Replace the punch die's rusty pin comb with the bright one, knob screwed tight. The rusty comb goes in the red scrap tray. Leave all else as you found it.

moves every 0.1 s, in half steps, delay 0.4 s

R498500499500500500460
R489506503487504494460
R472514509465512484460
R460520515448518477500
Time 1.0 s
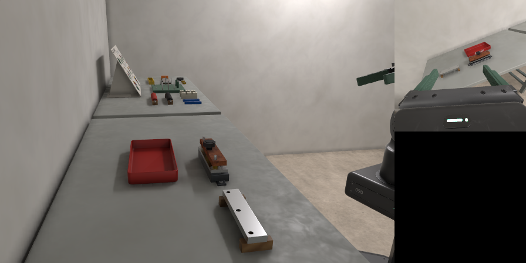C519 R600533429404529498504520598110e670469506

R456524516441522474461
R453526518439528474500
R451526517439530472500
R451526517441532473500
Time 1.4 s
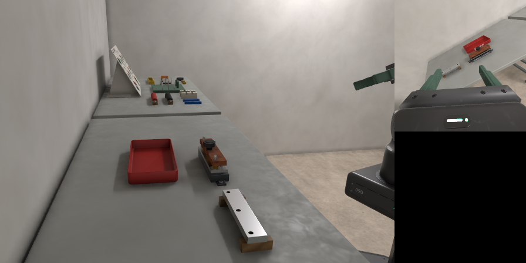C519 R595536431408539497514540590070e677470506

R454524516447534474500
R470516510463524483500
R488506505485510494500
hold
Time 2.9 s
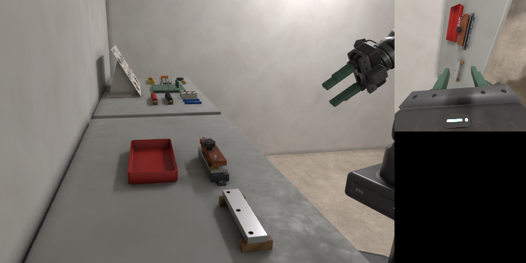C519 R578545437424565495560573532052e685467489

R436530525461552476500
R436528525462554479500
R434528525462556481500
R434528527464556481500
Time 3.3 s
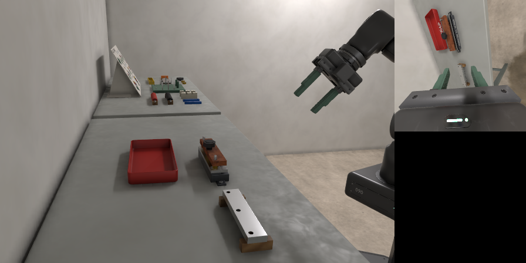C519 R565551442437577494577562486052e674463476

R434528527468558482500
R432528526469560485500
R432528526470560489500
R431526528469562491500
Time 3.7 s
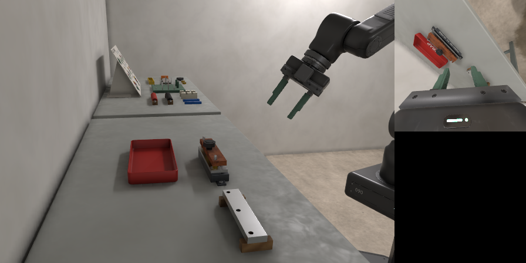C519 R550558447448585494570539440052e657463467

R431526528471562494500
R432526526473562494500
R437524523476558497500
R444520521479550500500
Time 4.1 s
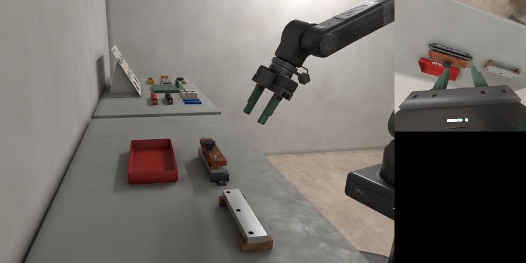C519 R535564453455589495538514409052e639466463

R463512514485534500500
R481506509492520500500
R494500505
R500498500499502502500
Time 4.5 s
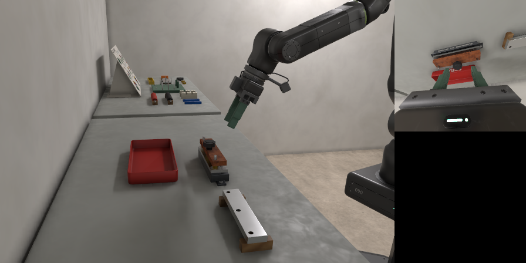C519 R520570458457590496495493400052e625471461

hold
hold
hold
hold
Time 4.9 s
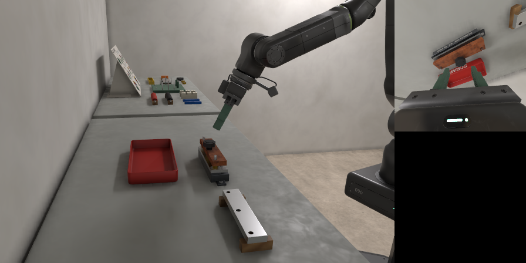C519 R516571460457590497481488402052e622472461

R504498501
R504496501
hold
hold
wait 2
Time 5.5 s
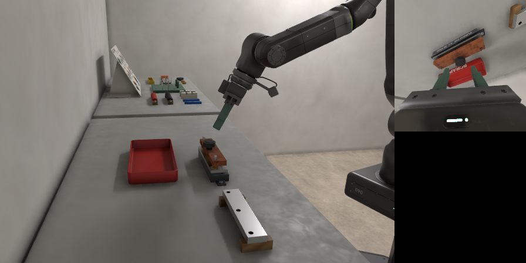C519 R516571460456590497482488402052e622472461

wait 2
R494514498500500479500
R484530497502500457500
R476540497504500445500
R478542498504500445500
R486544498501500461500
R496542499502500480500
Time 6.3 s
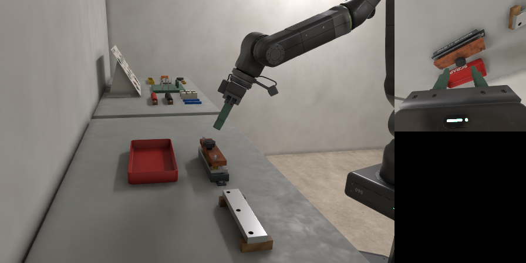C519 R515573460466594497480490402052e614476460

R502528501
R502516501500500500468
R502506501
hold
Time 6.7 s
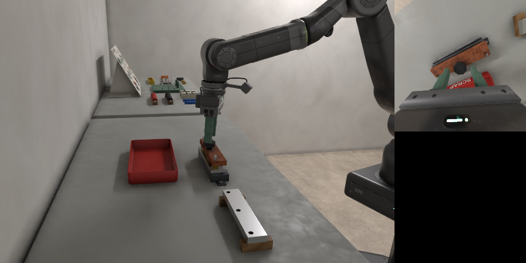C519 R511583459499600500479499402052e596488458

hold
hold
hold
hold
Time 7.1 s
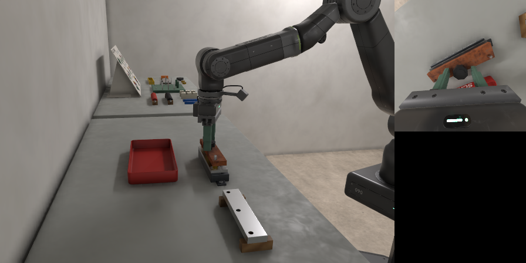C519 R511586459500600500479500402042e595489458

hold
R502498499500454500500
R502498499500408500500
R502498499500390500500
R502498501500388500500
R502498501500388500500
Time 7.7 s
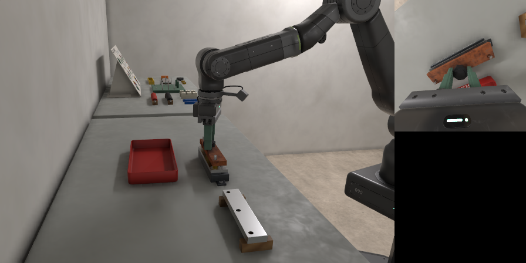C519 R511586459500600500492500400032e595489458

R502498501500388500500
R502498501500388500500
R502498501500388500500
R502498499500388500500
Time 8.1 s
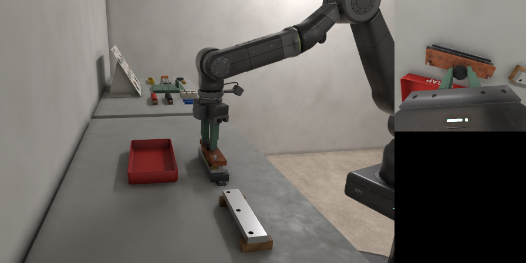C519 R511586459500600500568500427032e595489458

R502498499500388500500
R502498501498388499500
R502498501501388498500
R502498501500388500500
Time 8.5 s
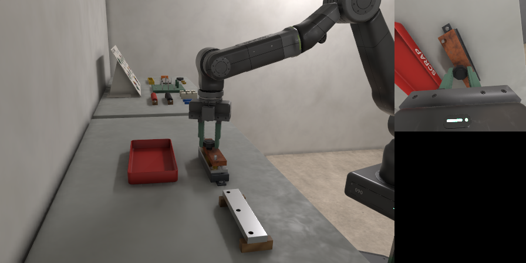C519 R511586459500600500600500502032e595489458

R502498501500392500500
R502498501501406498500
R502498501501426498511
R502498501500456500500
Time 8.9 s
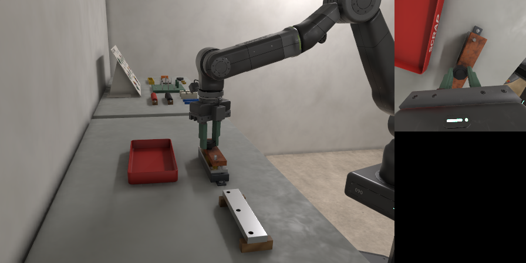C519 R511586459500600500566500575032e595489458

hold
hold
hold
hold
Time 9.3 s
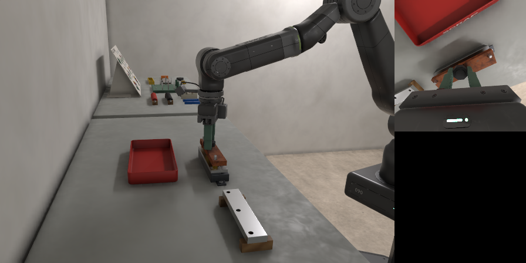C519 R511586459500600500517500599032e596489458

R502500499500508500500
R502498499500544500500
R502498499500582500500
R502498499500600500500
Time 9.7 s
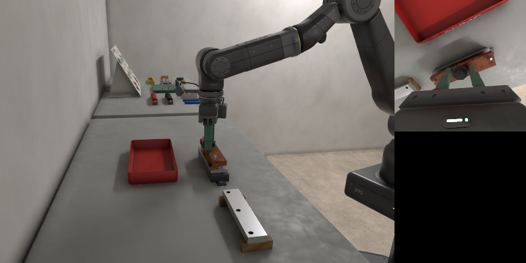C519 R511586459500600500516500599043e595489458

R502498499500604500500
R502498501500606500500
R502498501500606500500
R502498501500604500500
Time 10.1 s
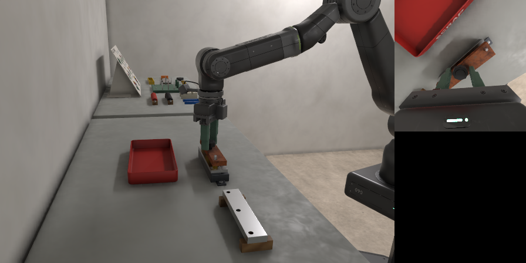C519 R511586459500600500562500578043e595489458

R502498499501604498500
R502498499501604498500
R502500499502604501500
R502498501502604501500
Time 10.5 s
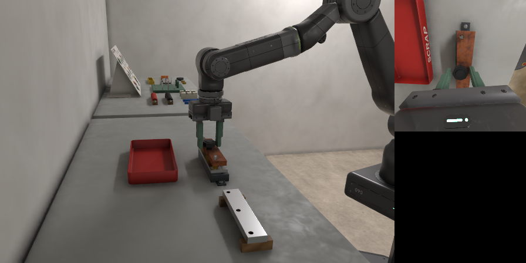C519 R511586459500600499599500511043e595489458

R502498501500606500500
R502498501500606500500
R502498499500604500500
R502498499500604500500
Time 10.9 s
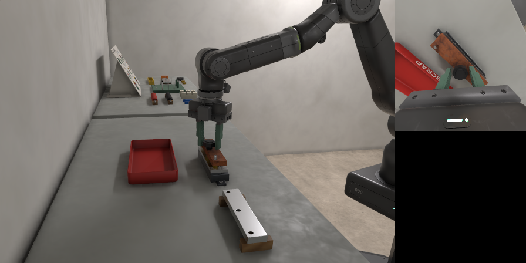C519 R511586459500600500578500438043e595489458

R502498501500604500500
R502498501502604501500
R502498499502606501500
R502498499500606500500
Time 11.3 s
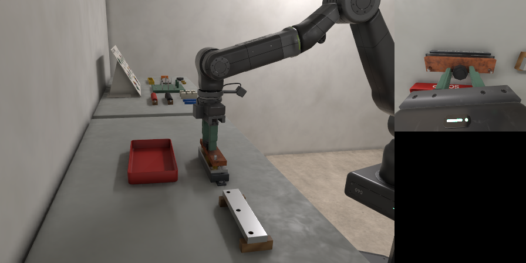C519 R511586459500600499511499401043e595489458

R502498501500604500500
R502498501500604500500
R502498499500604500500
R502498499500604500500
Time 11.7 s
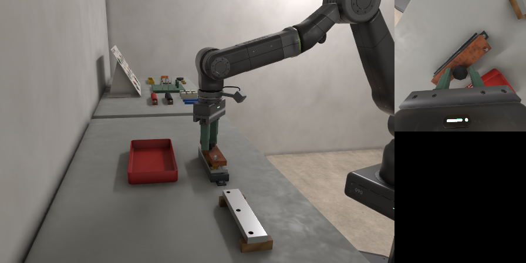C519 R511586459500600500437500422043e595489458

R502498501502598501500
R502500501502562501500
R502500499500522500500
hold
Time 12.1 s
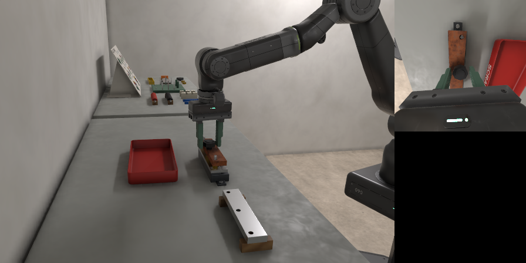C519 R511586459501600499401500489043e595489458

R502498501499500502477
hold
hold
hold
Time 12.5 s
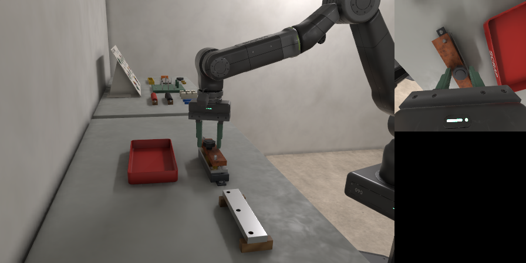C519 R511586459501600500401501516043e595489458

hold
hold
R502498499500492500500
R502498499500452500500
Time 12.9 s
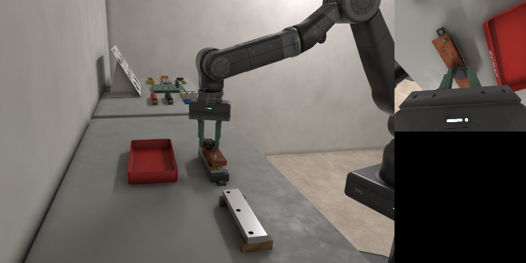C519 R511586459500600500401500517032e595489458

R502498499500412500500
R502498499500392500500
R502498499500388500500
R502498499500388500500
R502498499500388500500
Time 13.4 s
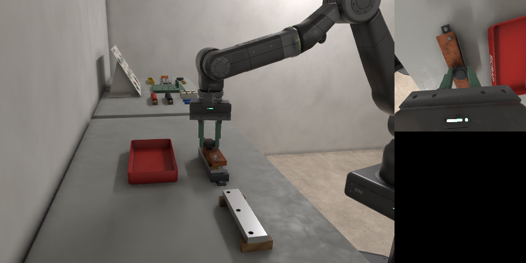C519 R511586459500600500402500483032e595489458

R502498499500388500500
R502498499500388500500
R502498499498388499500
R502498499498388499500
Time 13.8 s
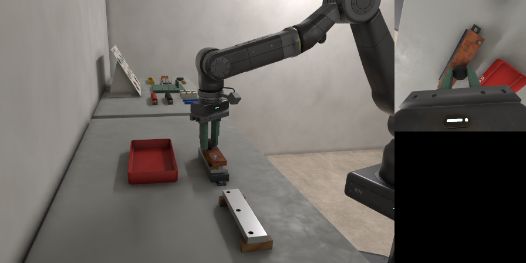C519 R511586459500600500447500415032e595489458

R502498501500388500500
R502498501498388499500
R502498501498388499500
R502498499500388500500
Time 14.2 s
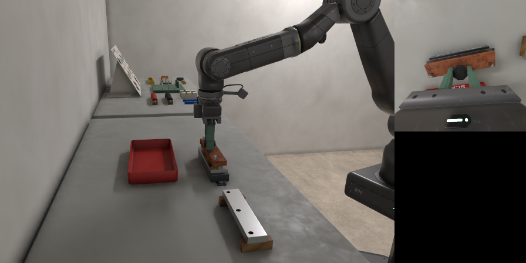C519 R511586459500600500528500404032e595489458

R502498499498390499500
R502498499499388498500
R502498501500388500500
R502498501500388500500
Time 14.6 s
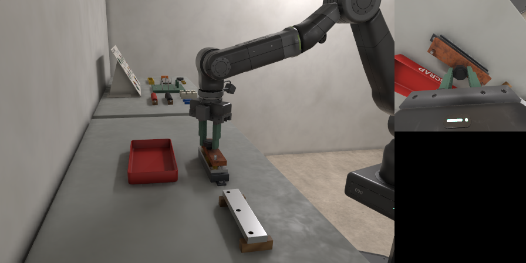C519 R511586459500600500590500456032e595489458

R502498501501388498500
R502498501501392498500
R502498501501406498500
R502498501501426498511
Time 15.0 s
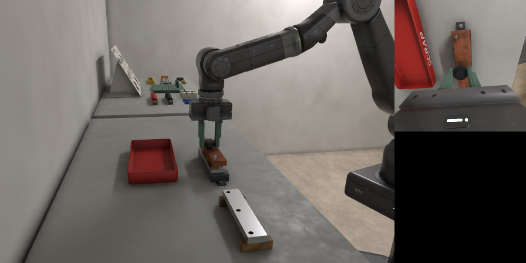C519 R511586459500600500593501537032e596489458

R502498501501458498500
R502498501501484498500
hold
hold
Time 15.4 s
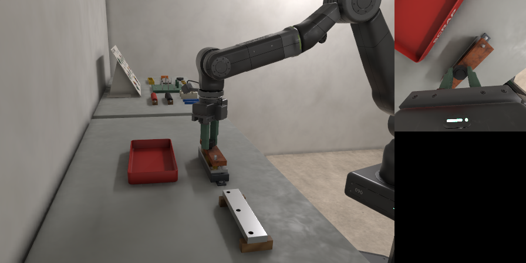C519 R511586459500600500547501588032e596489458

hold
hold
hold
R502498499500544500500
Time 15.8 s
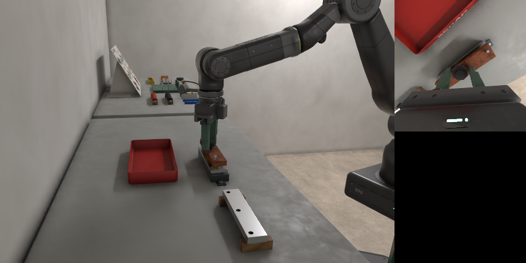C519 R511586459500600500541500591043e595489458

R502498499500588500500
R502498499500604500500
R502498501502604501500
R502498501502604501500
R502498499500606500500
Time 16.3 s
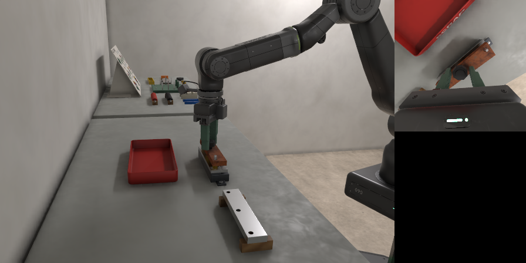C519 R511586459501600500560500580043e595489458

R502498499500606500500
R502498501502604501500
R502498501502604501500
R502498499500604500500
